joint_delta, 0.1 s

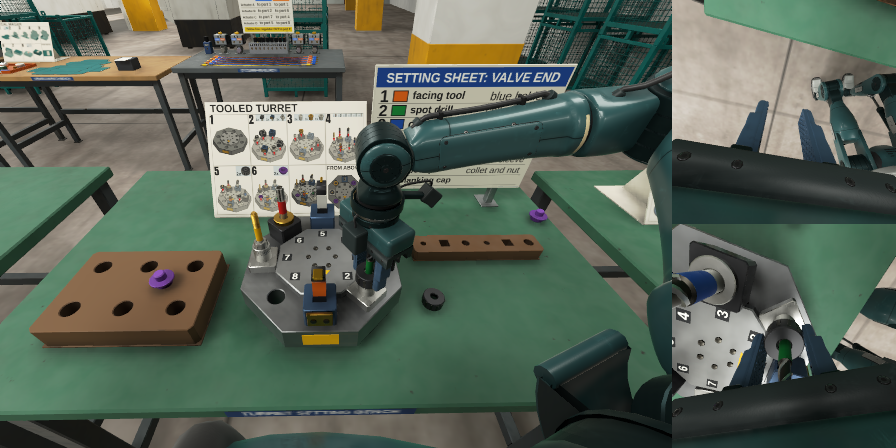R joints 109 52 -110 123 97 -80 146, 374 -197 142, 0 0 -100, -98 -21 0, 41. L joints 119 81 -105 119 -80 100 18, 353 367 215, 0 1 -100, -35 -94 0, 36. Torso joints 388. Base. Head -22 40. Camera 108 -32 505, 71 -28 -65, -37 -93 0

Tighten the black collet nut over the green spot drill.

R500499500502499501501460 L500501500500500500500500 B500500500
